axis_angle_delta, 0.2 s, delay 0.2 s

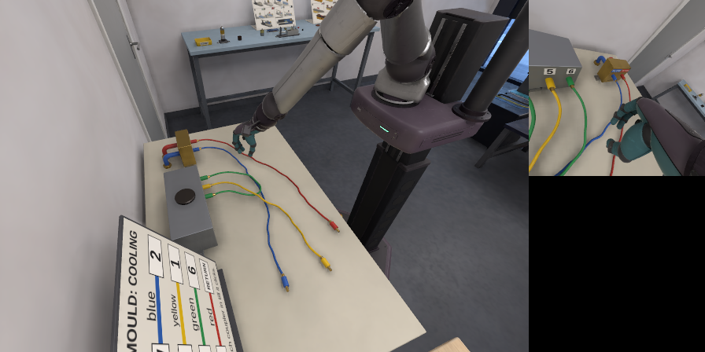R 507 -141 107, -1 -1 -100, 56 -83 0, 25, tips 15 27 124, 24 67 125, 6 67 125, -10 40 66, -22 39 59. Base. Camera 673 516 648, -24 -67 -70, -94 35 -1

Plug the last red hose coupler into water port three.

position: -6.1 10.6 0.0; rotation: 0.00 0.00 1.00 21.4; gripper: 2.5; thumb: 0.0 0.0 0.0; index: 0.0 0.0 0.0; middle: 0.0 0.0 0.0; ring: 0.0 0.0 0.0; little: 0.1 0.0 -0.1
base: 0.0 0.0 0.0
